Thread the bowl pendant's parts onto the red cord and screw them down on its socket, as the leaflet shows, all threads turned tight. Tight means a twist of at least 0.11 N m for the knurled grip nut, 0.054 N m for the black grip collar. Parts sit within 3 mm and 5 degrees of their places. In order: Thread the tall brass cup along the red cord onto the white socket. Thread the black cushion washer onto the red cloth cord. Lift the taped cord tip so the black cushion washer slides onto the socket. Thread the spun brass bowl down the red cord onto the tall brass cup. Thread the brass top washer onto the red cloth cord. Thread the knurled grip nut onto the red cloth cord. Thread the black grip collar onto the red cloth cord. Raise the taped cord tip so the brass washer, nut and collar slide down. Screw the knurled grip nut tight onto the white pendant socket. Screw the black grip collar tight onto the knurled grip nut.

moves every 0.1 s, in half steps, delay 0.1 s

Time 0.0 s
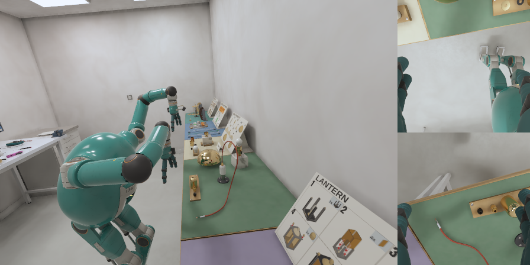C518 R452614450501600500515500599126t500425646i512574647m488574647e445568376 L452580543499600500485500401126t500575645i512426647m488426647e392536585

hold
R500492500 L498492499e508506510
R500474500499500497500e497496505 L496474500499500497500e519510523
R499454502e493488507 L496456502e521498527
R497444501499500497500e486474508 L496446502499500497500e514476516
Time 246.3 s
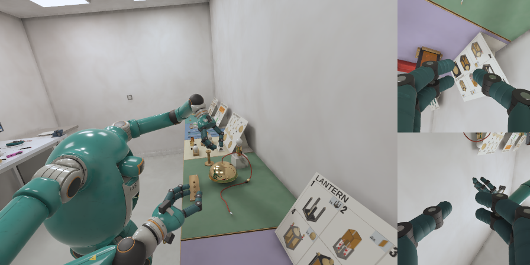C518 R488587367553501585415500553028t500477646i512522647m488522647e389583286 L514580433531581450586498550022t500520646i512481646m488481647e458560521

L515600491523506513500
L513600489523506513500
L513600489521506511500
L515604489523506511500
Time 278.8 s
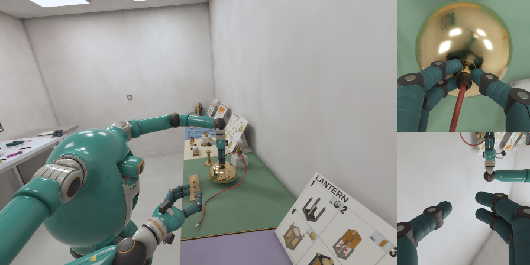C518 R488587367553501585415500553028t500477646i512522647m488522647e389583286 L523628494500600500519500598009t500516646i512489647m488490647e456565526

L500500500502610502500t500489496i500506497m500506497
L498500498502610500500
L498500500500610500500m500506497
L498500500500610500500
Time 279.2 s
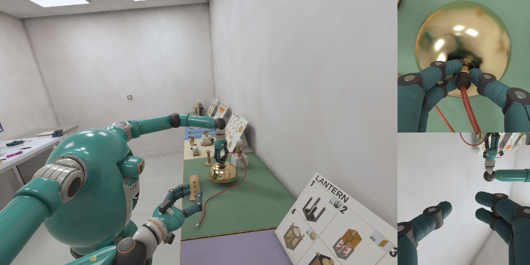C518 R488587367553501585415500553028t500477646i512522647m488522647e389583286 L524628494500600500585500552006t500514646i512490646m488491646e456566526

L498500500502608500500
L498500500502608500500
L498500500502610500500
L498500502500602500500i500504498m500505498
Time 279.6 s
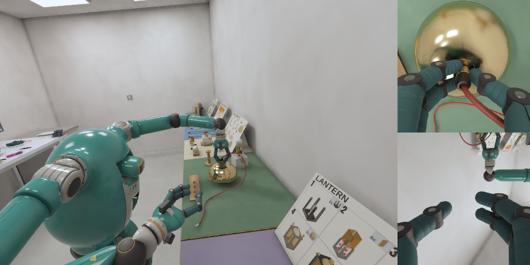C518 R488587367553501585415500553028t500477646i512522647m488522647e389583286 L524628494500600500596500473006t500514646i512490646m488491646e456566526

L498498502500566502500t500494497i500501499m500501499
L498498502500528500500t500501499i500495500m500494500
L498500502502510500500t500506500i500490501m500489501
L498498502502498500500t500507500i500490501m500489501
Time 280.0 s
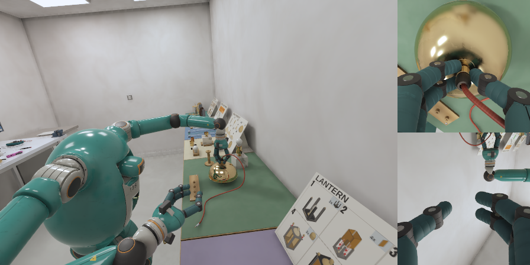C518 R488587367553501585415500553028t500477646i512522647m488522647e389583286 L523628494500600500577500437010t500516646i512488646m488489646e456566526

L500498500500458500500t500506500i500493501
L502500498500416498500t500504500m500497500
L502500498500396500500t500503500
L500500498498392500500
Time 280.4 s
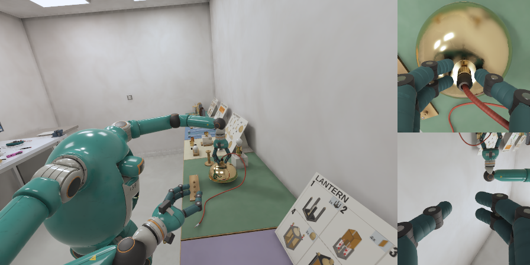C518 R488587367553501585415500553028t500477646i512522647m488522647e389583286 L523628494500600500596500473025t500522646i512480647m488480647e456566526

L500500500500392500500t500499500e500492500
L500500502500390500500
L500498500500392500500t500498500
L500500500500390500500
